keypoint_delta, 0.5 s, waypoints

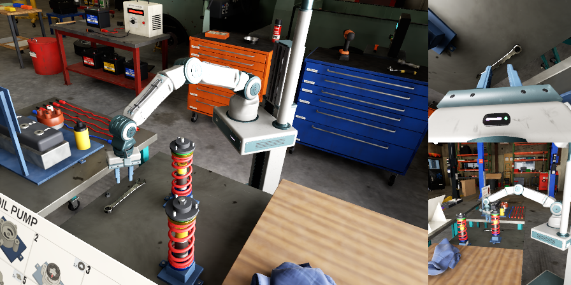R -284 729 899, -8 100 6, -89 -4 -46, 34. Base. Camera 868, 4 52 85, 100 -7 0

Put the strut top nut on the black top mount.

R426595541461493532499498490 B500500500
